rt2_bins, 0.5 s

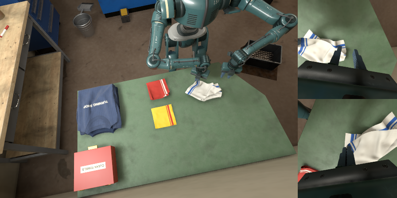R 380 -42 862, 0 1 -100, 59 81 1, 2. L 419 132 908, 0 1 -100, 35 94 1, 34. Base. Camera 875 -401 1843, -39 -1 -92, 17 98 -8

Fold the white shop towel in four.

0 132 124 130 128 128 159 255 135 110 103 128 127 189 183 128 128 128
